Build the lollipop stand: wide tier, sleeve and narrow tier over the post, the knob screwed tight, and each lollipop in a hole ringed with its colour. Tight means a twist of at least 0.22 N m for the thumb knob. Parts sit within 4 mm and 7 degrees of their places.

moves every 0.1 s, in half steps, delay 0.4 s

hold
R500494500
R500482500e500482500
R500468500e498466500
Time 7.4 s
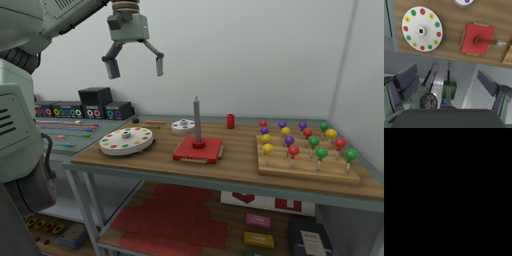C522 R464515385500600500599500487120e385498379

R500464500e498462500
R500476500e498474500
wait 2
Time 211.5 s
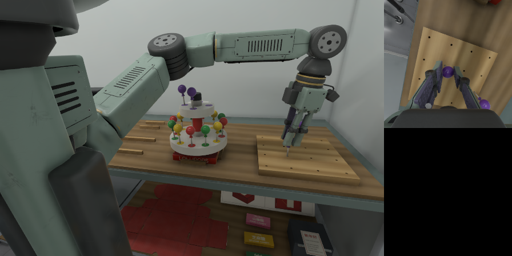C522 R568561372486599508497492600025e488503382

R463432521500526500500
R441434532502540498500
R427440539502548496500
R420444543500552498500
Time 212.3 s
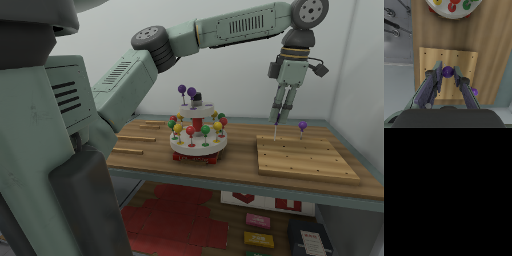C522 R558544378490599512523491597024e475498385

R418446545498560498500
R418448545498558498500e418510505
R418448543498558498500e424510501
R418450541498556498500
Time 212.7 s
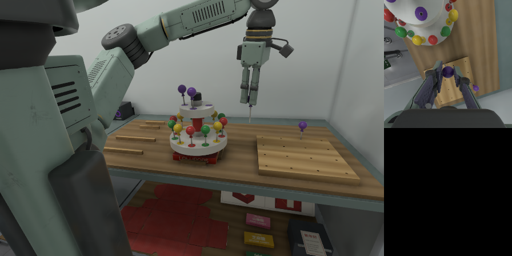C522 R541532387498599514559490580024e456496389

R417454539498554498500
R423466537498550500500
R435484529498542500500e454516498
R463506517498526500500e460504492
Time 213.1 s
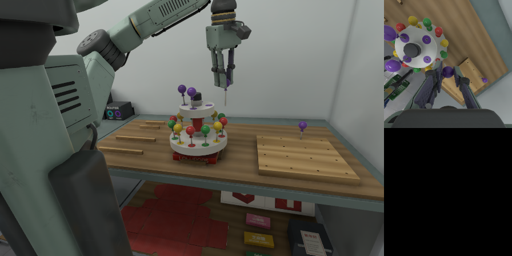C522 R524521397506599512586489549024e439499391

R486522507e476502495
R500520500
R500512500
hold
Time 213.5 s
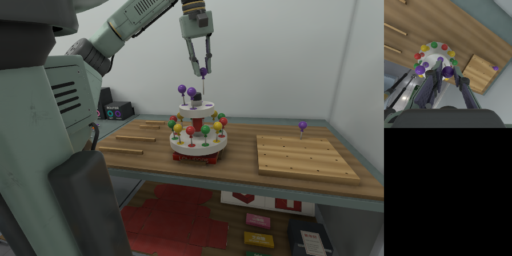C522 R508513404511599507598488516024e427503391

hold
hold
hold
R500504500
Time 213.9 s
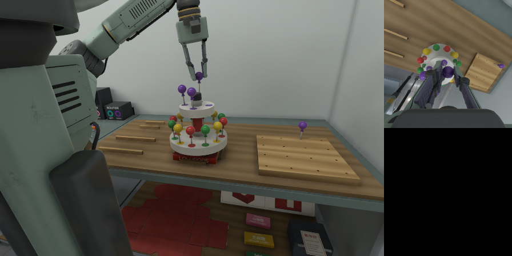C522 R507517405511599506599488512024e424504391

R500506498502500500500
R500510500
R500508500
R500510500
R500512500
R500512500
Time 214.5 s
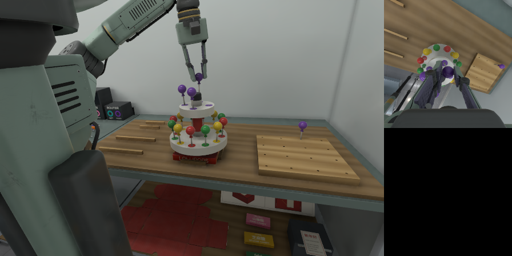C522 R507518405511599507599488512024e423504391

R500512500
R500512500
R500512500
R500510500
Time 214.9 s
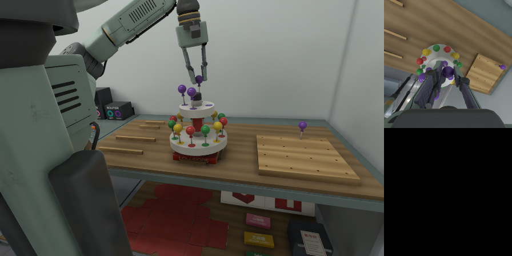C522 R507520405512599507599488512024e423505391

R500510498
R500510498e492498496
R500510500e490492492
R500506500e492492494
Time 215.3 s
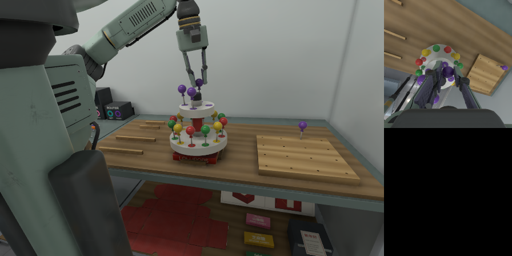C522 R507522405511599507599488512024e422507391

hold
hold
hold
R500502500
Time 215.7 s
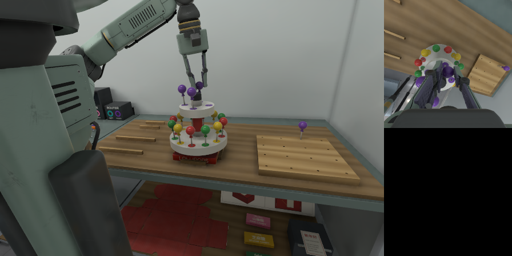C522 R507524405511599507599488512024e420506391

hold
hold
R500502500500500500510
hold
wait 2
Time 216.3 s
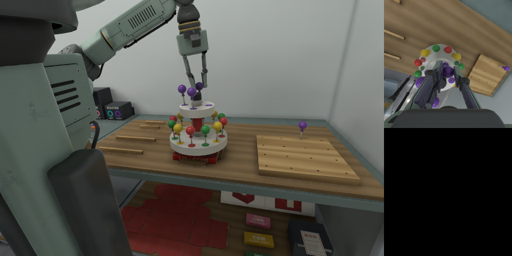C522 R506525405512599507599488512024e420506391

R500496500
R498480498
R502462496500498500503
R532454495500490500500
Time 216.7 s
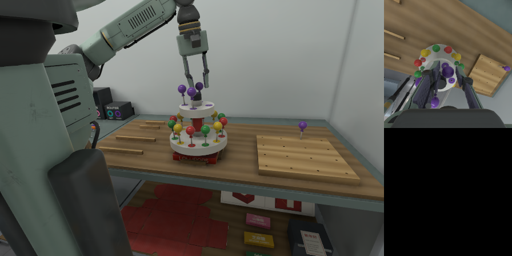C522 R506525405512599507599488512035e420506391

R566462493498482502500
R594484492498476502500
R606504492500474502500
R610520492500474502500
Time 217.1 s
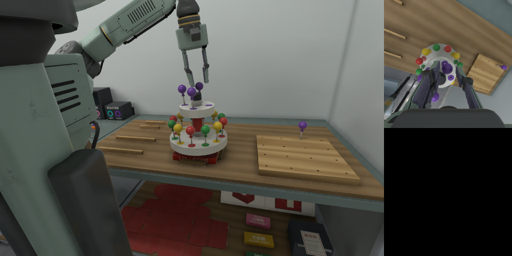C522 R507520404512599507598488513037e421504390

R608528492500474502500
R608534492500474502500
R608536492502476500500
R608538492502476500500
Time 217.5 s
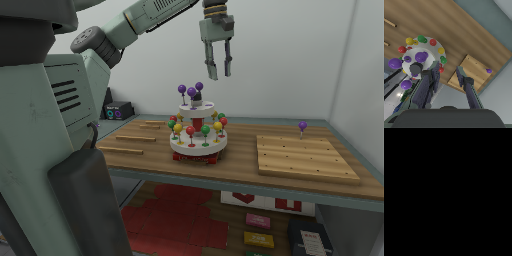C522 R526517403508599508595490530038e438496389

R606540492502476500500
R606540492502476500500
R606538492502476500500
R608536492502478500500
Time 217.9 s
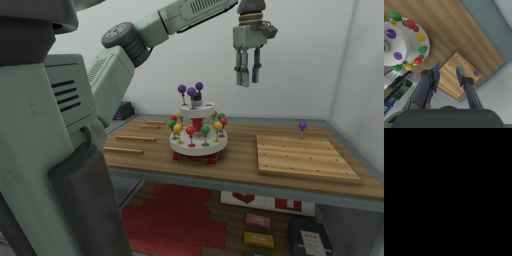C522 R548524400505599509588492546038e459495388

R608536492502478500500
R606538494502478500500
R598540494502480500500
R568540495502486500500
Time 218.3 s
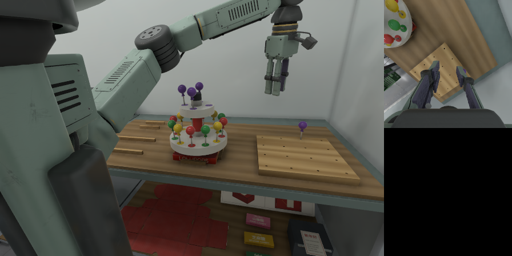C522 R570531398502600510579493561038e481498383

R538536497
R516524501
R506510502502498500500
R502502502
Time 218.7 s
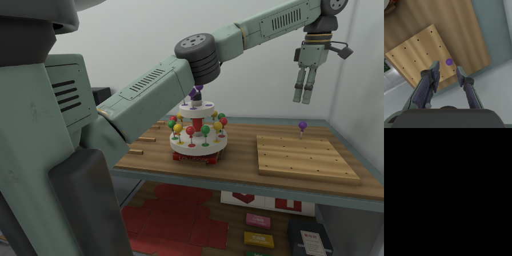C522 R590539396499600510570493571038e506506369

hold
hold
Re496494498
Re494484492
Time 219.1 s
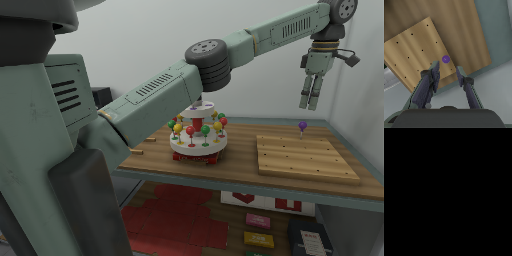C522 R594543396499599511568493573038e512509365

Re494478488
hold
Re498484488
Re497480484
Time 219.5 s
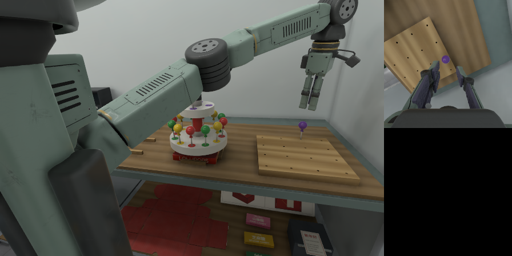C522 R594543396499599511568492573038e512509364

Re499480482
Re499484484
Re499486486
Re501486484
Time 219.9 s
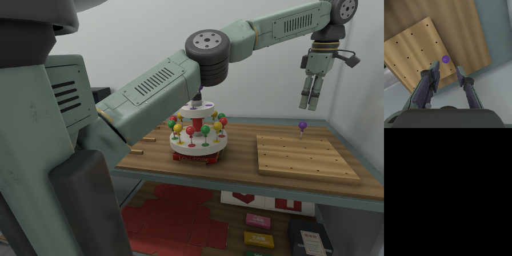C522 R594543396499599511568492573038e511505362

Re501488484
hold
Re500494492
hold
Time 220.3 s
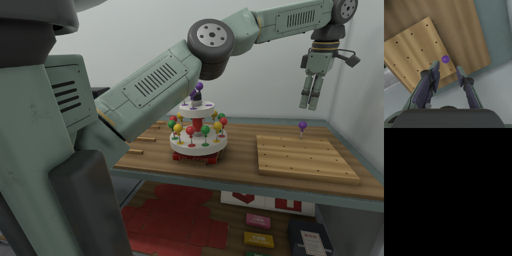C522 R594543396499599511568492573038e511501359

hold
hold
hold
R504512494
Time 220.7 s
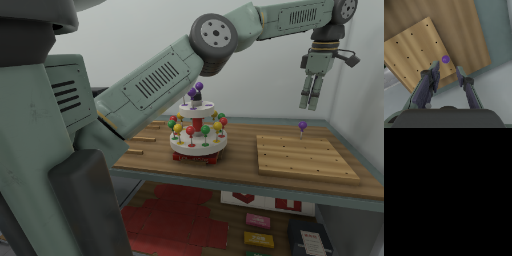C522 R594543396499599511568492573038e512499357

R509524486500502500500e496502506
R513530479e496506510
R513532479e496508512
R506530492e491508516
R496534504e483506523
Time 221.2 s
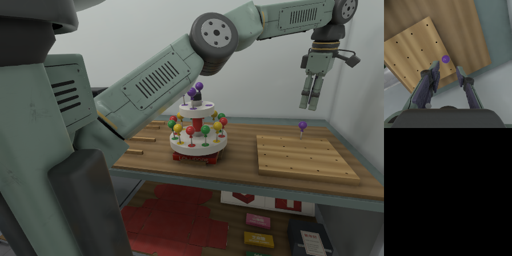C522 R594544396499599511568492573038e512499356

R489532514e479506529
R485532517e477506533
R487532517e477510531
R487532515500500500496e479510529
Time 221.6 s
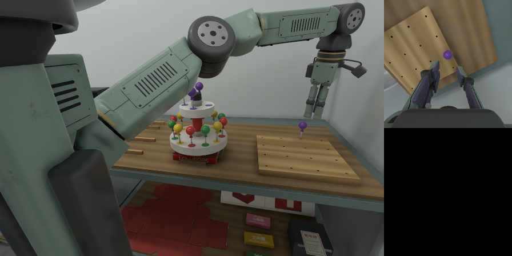C522 R596550392499599511568492573038e511500359

R488528512e483510525
R492518510e489508516
R496510506e494506508
Re496504504
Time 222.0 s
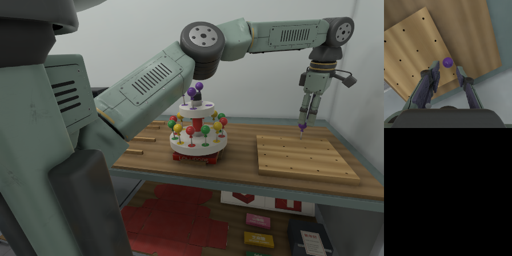C522 R594557395499599511568492573038e507502365

hold
R498500500500500500487
hold
R500500500
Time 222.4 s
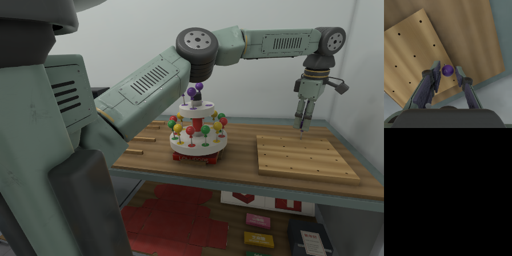C522 R592561398499599511568492573034e505504369

hold
hold
hold
R500496500
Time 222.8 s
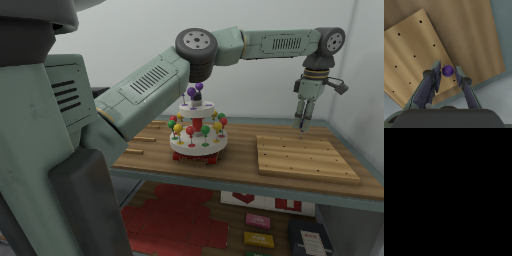C522 R592561398500599511568492573029e504504369

R500478500
R496458500500502500500e500500500
R474440499500510500500e473490519
R448434498500518502500e441480536
R422436495502524502500e412474553
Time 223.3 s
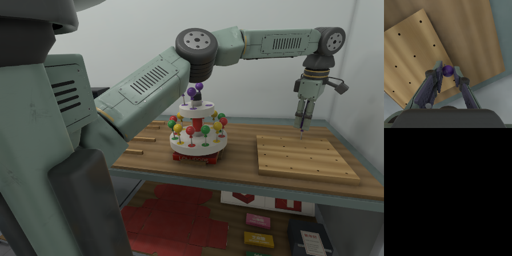C522 R592560398499599511568492573024e504504369

R406444490500528502500e400484560
R400448490500530502500e398498558
R400448492500530502500e406510552
R402448492500530504500e409502538
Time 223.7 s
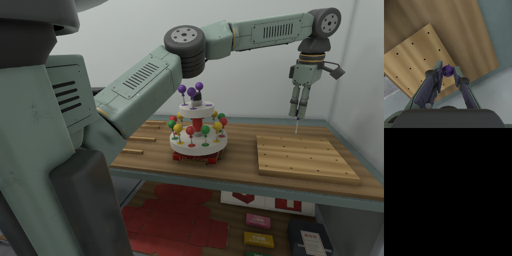C522 R585548397500599512574492566024e499501373

R402448490500532504500
R400450490500532504500
R400452490500532502500
R400454490500534502500
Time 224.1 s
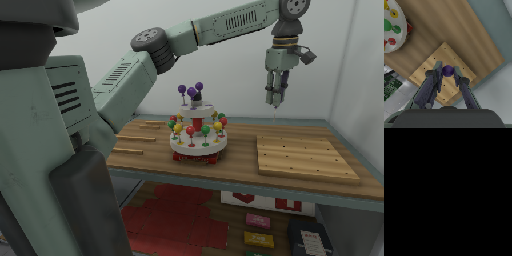C522 R564537396503599513587491549024e477500385

R397452488500534504500
R399450488500532504500
R400450490500532502500
R410460491500532502500
